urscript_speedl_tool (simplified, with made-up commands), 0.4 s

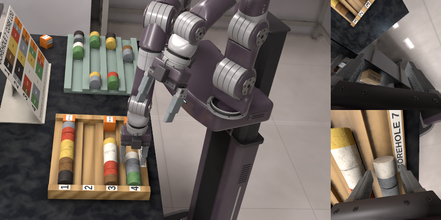R 40 1178 1342, -1 100 0, 99 1 11, 61. L 73 786 1100, -28 92 -27, 70 0 -71, 94. Base. Camera 2080, 7 58 81, 99 -13 0

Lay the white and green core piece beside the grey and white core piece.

right: speedl(in_tool([0.154, -0.042, -0.107, -0.03, 0.00, 0.27]), a=5)
right: rq_move(88)
left: speedl(in_tool([0.001, 0.000, -0.001, 0.00, 0.00, 0.00]), a=5)
left: rq_move(0)
set_base([0.000, 0.000, 0.000])
